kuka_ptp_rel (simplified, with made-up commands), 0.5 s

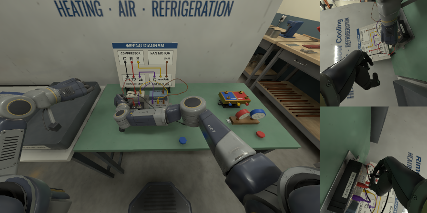R joints -19 76 -100 59 3 -60 28, 609 196 85, 85 -33 -42, 39 92 7, 1, tips 18 34 106, 19 57 108, 6 44 65, -10 42 58, -21 41 52. L joints 84 58 -59 111 75 -60 -70, 521 357 233, 77 30 -57, -43 89 -12, 15, tips 17 -26 107, 17 -68 108, 7 -44 74, -10 -40 66, -22 -39 59. Torso joints 530. Base. Camera 113 1 570, 67 -2 -74, -2 -100 0

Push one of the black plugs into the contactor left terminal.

R: PTP_REL {A1 -0.42, A2 -0.93, A3 -0.20, A4 -1.20, A5 -1.40, A6 0.17, A7 1.30}
R: GRIP(0.0)
L: GRIP(14.9)
